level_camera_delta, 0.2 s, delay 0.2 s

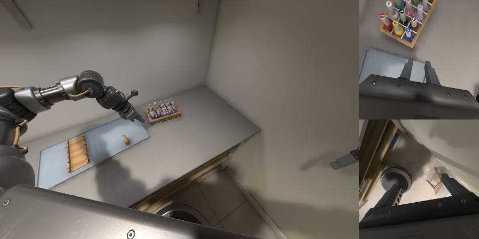R 565 386 140, 0 100 0, 98 0 -18, 110. L -215 491 453, 35 90 27, 61 0 -79, 30. Base. Head 10 48. Camera 614, 0 74 67, 100 0 0

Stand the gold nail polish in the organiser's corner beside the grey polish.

R500500500500500500500 L429514433499509500500 B500500500 E500500
